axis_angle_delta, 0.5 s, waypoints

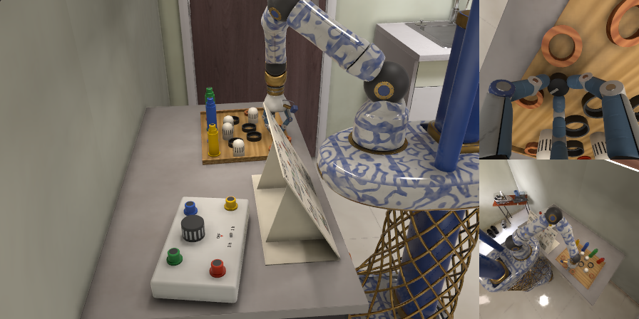R 299 -362 828, 0 0 -100, 99 14 0, 26, tips 0 -23 145, 18 10 144, -17 10 144. Base. Camera 494 1039 1552, -4 -86 -51, -100 6 -3

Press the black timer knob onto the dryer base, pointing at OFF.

position: 0.1 0.1 1.7; gripper: 0.8; thumb: 0.0 2.7 -1.5; index: -3.1 -1.8 -2.3; middle: 3.1 -1.7 -2.2
base: 0.0 0.0 0.0
